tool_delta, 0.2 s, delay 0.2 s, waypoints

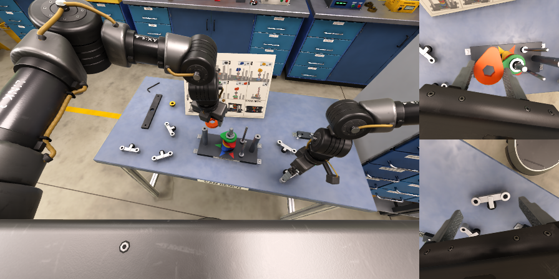R 339 595 238, 1 100 0, -87 1 -49, 109. L 11 486 401, 12 96 25, 89 1 -46, 55. Base. Head 0 57. Camera 1520, 0 84 54, 100 0 0

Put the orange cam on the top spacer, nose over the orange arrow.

R501500508499500504500 L511572502493500524488 B500500500
